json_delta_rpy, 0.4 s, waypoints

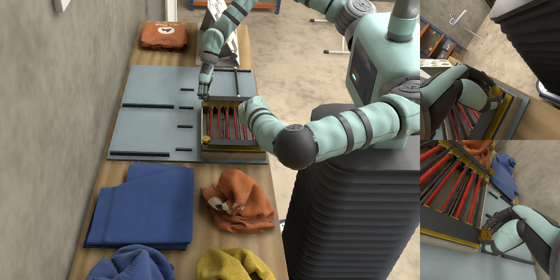R 526 -242 79, 1 -1 -100, 39 92 0, 16, tips 8 24 104, 21 53 105, 5 51 105. L 348 -2 79, -1 0 -100, 39 92 -1, 16, tips 17 -26 104, 20 -58 106, 5 -50 104. Base. Camera 563 979 927, -4 -75 -66, -100 1 5

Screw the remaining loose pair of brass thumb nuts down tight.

{"right": {"position": {"x": -1.4, "y": 0.4, "z": 0.2}, "rotation": {"roll": 0.0, "pitch": 0.1, "yaw": 0.0}, "grip": 0.21, "thumb": {"thumb_x": -0.4, "thumb_y": -1.1, "thumb_z": 0.1}, "index": {"index_x": 0.0, "index_y": 0.9, "index_z": 0.4}, "middle": {"middle_x": -0.3, "middle_y": 1.1, "middle_z": 0.0}}, "left": {"position": {"x": -0.8, "y": 0.1, "z": 0.6}, "rotation": {"roll": 0.2, "pitch": -0.2, "yaw": -0.4}, "grip": 0.21, "thumb": {"thumb_x": -0.2, "thumb_y": 1.3, "thumb_z": 0.0}, "index": {"index_x": 0.1, "index_y": -1.5, "index_z": 0.0}, "middle": {"middle_x": 0.0, "middle_y": -1.1, "middle_z": 0.0}}, "base": {"forward": -0.1, "left": 0.1, "turn_left": 0.0}}
